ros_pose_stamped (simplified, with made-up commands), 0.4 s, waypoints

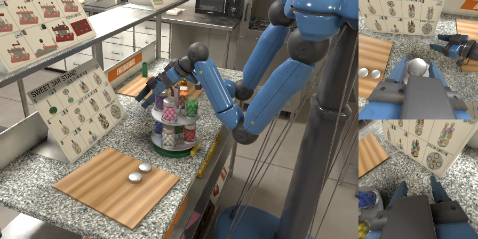R 639 -118 954, 63 44 -64, 57 -82 0, 62. L 530 23 1092, 60 -24 -76, -38 -93 0, 61. Base. Camera 359 1175 1623, 7 -87 -50, -99 -11 4
right_pose: {position: {x: 0.6387, y: -0.1180, z: 0.9540}, orientation: {x: -0.865, y: -0.271, z: -0.403, w: 0.126}}
right_gripper: {position: 0.0617}
left_pose: {position: {x: 0.5300, y: 0.0233, z: 1.0917}, orientation: {x: 0.921, y: -0.182, z: 0.337, w: 0.064}}
left_gripper: {position: 0.0609}
base: {forward: 0.0000, left: 0.0000, turn_left: 0.000}

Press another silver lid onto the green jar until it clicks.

right_pose: {position: {x: 0.6388, y: -0.1180, z: 0.9536}, orientation: {x: -0.865, y: -0.271, z: -0.403, w: 0.126}}
left_pose: {position: {x: 0.5321, y: 0.0302, z: 1.1173}, orientation: {x: 0.922, y: -0.178, z: 0.339, w: 0.061}}
base: {forward: 0.0001, left: -0.0001, turn_left: -0.001}
